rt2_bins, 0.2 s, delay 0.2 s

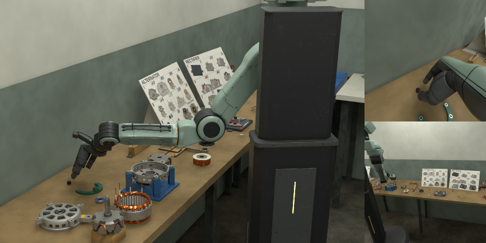R 175 718 56, 0 50 -87, 100 4 3, 14, tips 20 33 149, 20 80 150, 8 52 89, -13 49 80. Base. Camera -1744 479 884, 95 -8 -32, -8 -100 0

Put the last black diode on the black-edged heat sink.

0 127 128 127 128 128 128 224 128 128 128 128 128 128 128 128 128 128 128 128 128 128 128
